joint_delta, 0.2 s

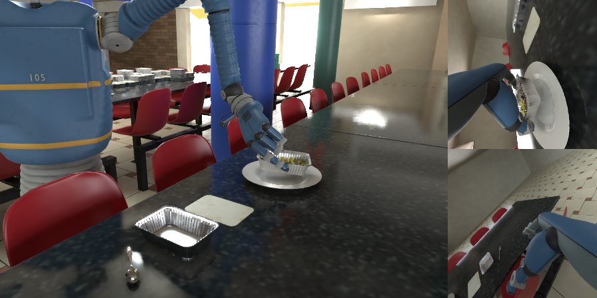R joints 120 44 39 125 -5 26 13, 655 -53 1016, 12 87 -48, 96 -22 -16, 154, tips 26 -17 196, 37 167 199, 7 168 200, -22 168 194. L joints 132 42 -38 111 146 -55 128, 509 840 835, 27 72 -64, -94 35 0, 73, tips 26 -8 198, 27 -141 200, 11 -72 101, -19 -69 90. Torso joints 252. Camera 1534 434 1228, -93 18 -31, 19 98 0

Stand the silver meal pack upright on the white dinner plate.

L484507515495508494491485t499492500i500507500m500500501r500500500
